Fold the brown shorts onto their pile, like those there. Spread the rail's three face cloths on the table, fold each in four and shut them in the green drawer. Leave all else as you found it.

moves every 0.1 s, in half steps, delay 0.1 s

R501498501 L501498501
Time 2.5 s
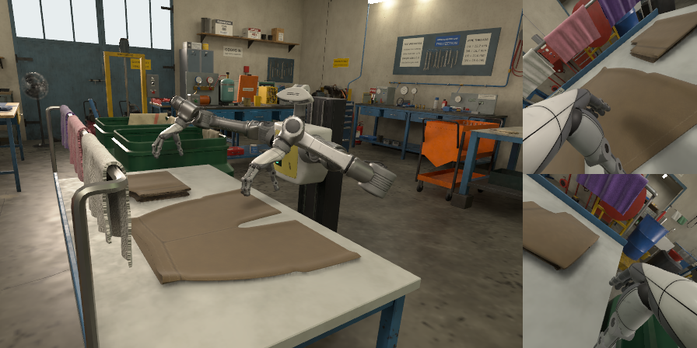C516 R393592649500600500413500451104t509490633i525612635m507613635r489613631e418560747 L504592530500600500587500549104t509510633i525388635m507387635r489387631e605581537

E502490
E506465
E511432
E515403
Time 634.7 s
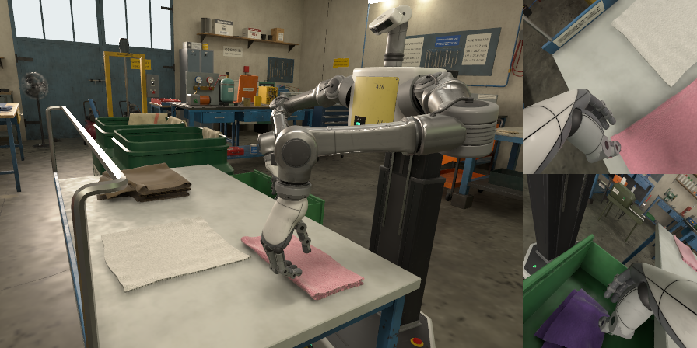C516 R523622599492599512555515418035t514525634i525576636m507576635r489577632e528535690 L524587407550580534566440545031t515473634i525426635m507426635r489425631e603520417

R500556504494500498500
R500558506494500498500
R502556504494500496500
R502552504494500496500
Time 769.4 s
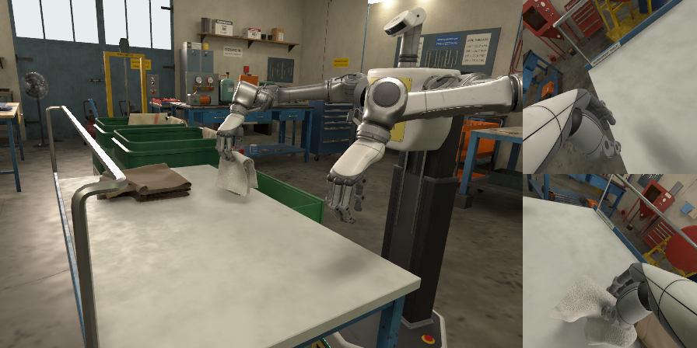C516 R478567548508599510440513421008t517542632i525565635m506568634r489564631e509519651 L550565417521597515579475556030t515472635i524427635m507427635r489426631e650497419

R497498538502528500500t500511496
R499498538502528498500t500511496
R499498540502528498500t500511496
R499498544502528498500t500511496
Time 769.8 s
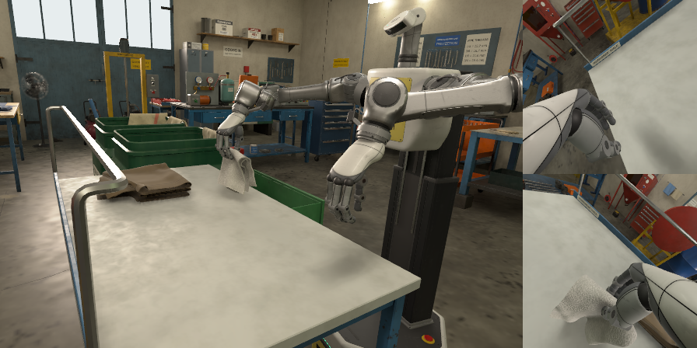C516 R478567555511599509425515435008t517542632i525565635m506568634r489564631e511519655 L550565417521597515579475556030t515472635i524427635m507427635r489426631e650497419

R499498544502528498500t500511496
R499498544504528498500t500511496
R499498544504530498500t500511496
R501500546502528498500t500511496
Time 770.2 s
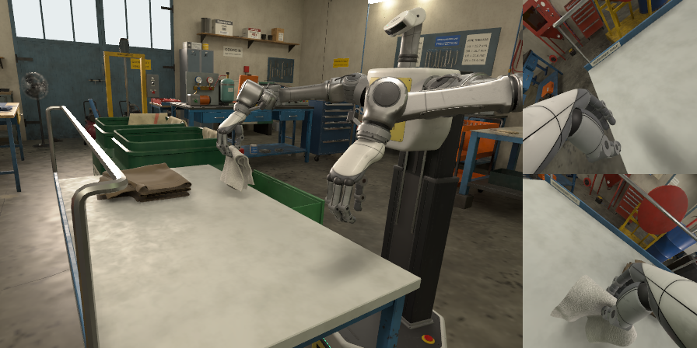C516 R477567563514599508415516450008t517542632i525565635m506568634r489564631e512519659 L550565417521597515579475556030t515472635i524427635m507427635r489426631e650497419

R499498548502530496500t500511496e508492524
R501498546502530496500t500511496e506490518
R501498546502530498500t500511496
R503498546502528498500t500511496
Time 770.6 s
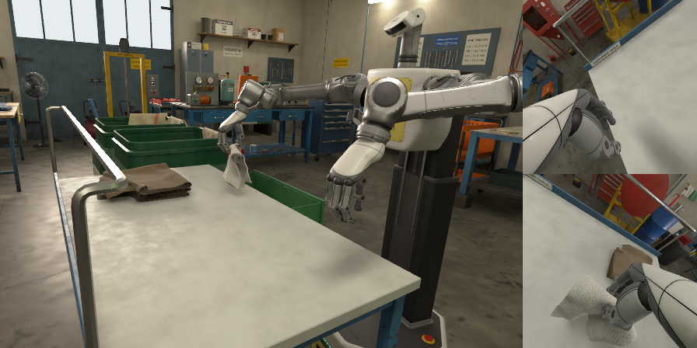C516 R477567573518598506406519472008t517542632i525565635m506568634r489563631e515517666 L550565417521597515579475556030t515472635i524427635m507427635r489426631e650498419

R503498546500528496500t500511496
R503498544500530496500t500511496
R503498544502530496500t500511496
R505498544502530496500t500511496
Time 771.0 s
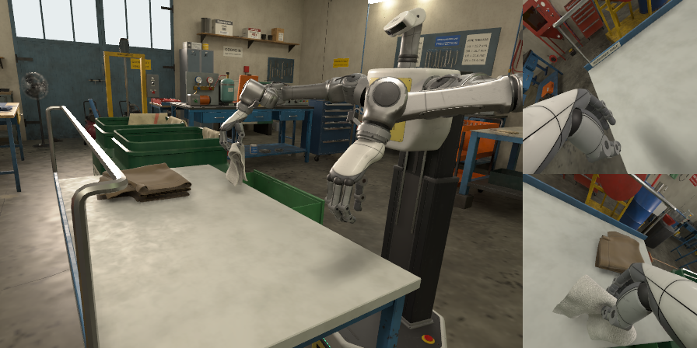C516 R477567582521598501402521493008t517542632i525565635m506568634r489563631e517516671 L550565417521597515579475556030t515472635i524427635m507427635r489426631e650498419

R505500542502530496500t500511496
R505500542500530496500t500511496 L502498502
R505498540500530496500t500511496
R505498540500530498500t500511496
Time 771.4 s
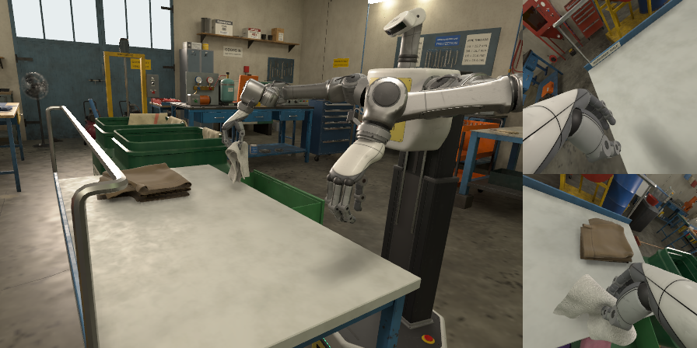C516 R478567590524597496404524514008t517542632i525565635m506568634r489563631e520515675 L550565417521597515579475556030t515472635i524427635m507427635r489426631e650498419

R505498538500530498500t500511496
R507500538500530496500t500511496
R507500538500532496500t500511496
R507500538500530498500t500511496e510488518
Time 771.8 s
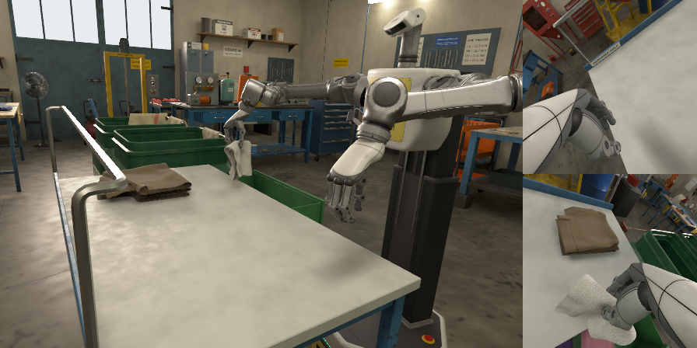C516 R479567597524597491409526532008t517542632i525565635m506568634r489563631e522515678 L550565417521597515579475556030t515472635i524427635m507427635r489426631e650498419

R509500538500530498500t500511496e510490516
R511498540500530496500t500511496e512494518
R511500540498528496500t500511496e512492518
R513502540498526496500t500511496e514492520
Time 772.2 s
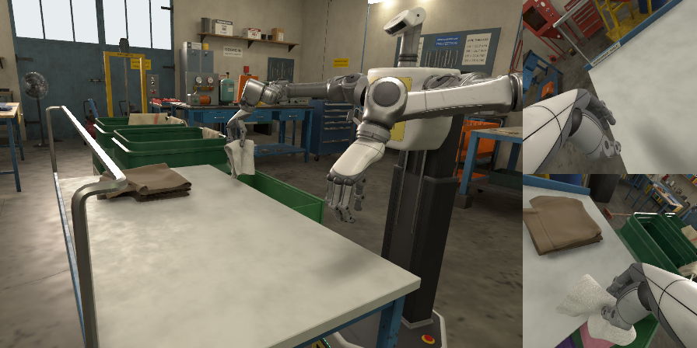C516 R481568605523596484420528553008t517542632i525565635m506568634r489563631e525512684 L550565417521597515579475556030t515472635i524427635m507427635r489426631e650497419

R515500538498526496500t500511496
R515500540498524496500t500511496
R517502542498522496500t500511496
R523504546496522496500t500511496
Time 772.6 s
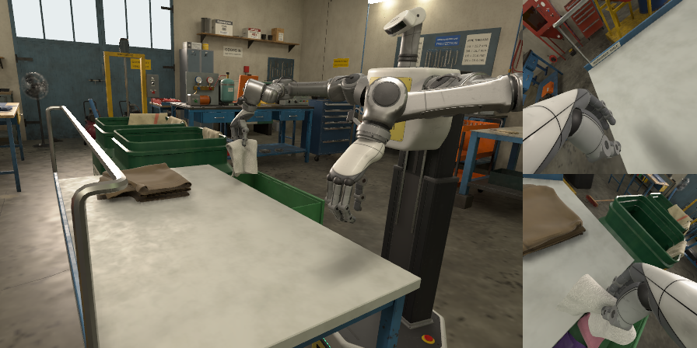C516 R483568613522595478432531566008t517542632i525565635m506568634r489563631e530510689 L550565417521597515579475556030t515472635i524427635m507427635r489426631e650497419

R529508549496522496500t500511496
R537516555494520496500t500511496
R541526559494520494500t500511496
R541534551494514494500t500511496
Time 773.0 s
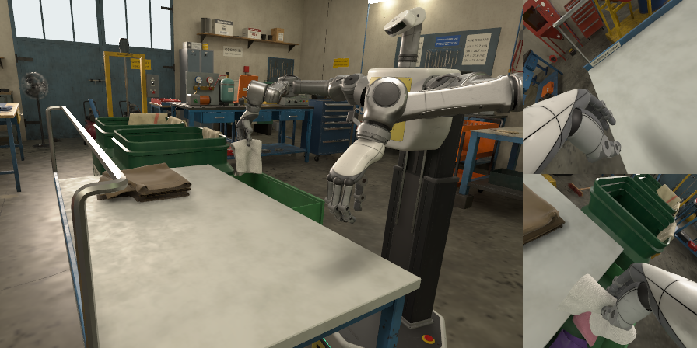C516 R488570622521594473442535574008t517542632i525565635m506567634r489563631e536507696 L550565417521597515579475556030t515472635i524427635m507427635r489426631e650497419

R535536539496508496500t500511496
R527542530496504496500t500511496
R522548522t500511496
R518554518498502498500t500511496
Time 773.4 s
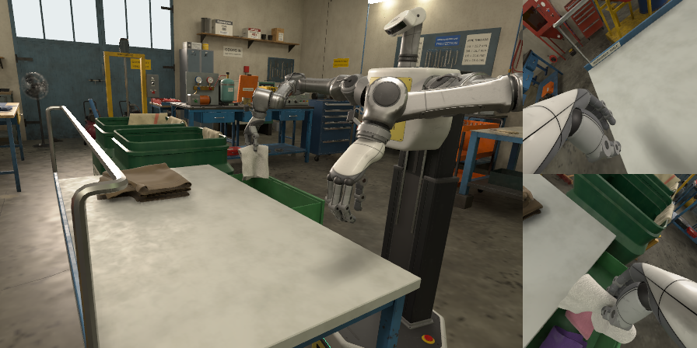C516 R496580631522592467449540576008t517542632i525565635m506567634r489563631e545505703 L550565417521597515579475556030t515472635i524427635m507427635r489426631e650497419

R516560516498500498500t500511496
R512562512t501511496
R510560508498500500500t501511496
R508558506t501511496
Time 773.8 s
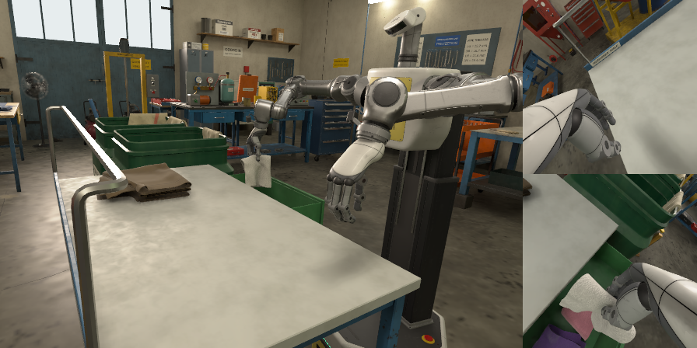C516 R499592634524591466449541576008t517542632i525565635m506567634r489563631e546511704 L550565417521597515579475556030t515472635i524427635m507427635r489426631e650497419

R506554504498502500500t501511496
R506552502t501511496
R504550504498500500500t501511496e496528494
R504548502t501511496
